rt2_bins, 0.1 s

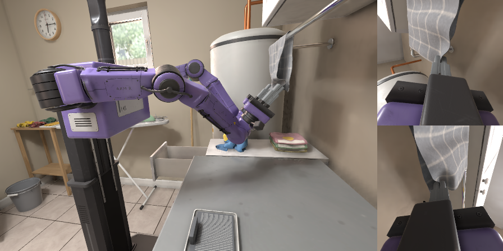R 683 27 1178, 64 -2 77, -77 2 64, 2. L 695 210 1172, 64 -1 77, 77 -1 -64, 2. Base. Camera 508 -629 1222, -22 94 -25, 98 21 -6

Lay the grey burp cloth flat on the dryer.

0 127 128 129 128 128 128 210 128 128 128 128 128 128 235 128 128 128
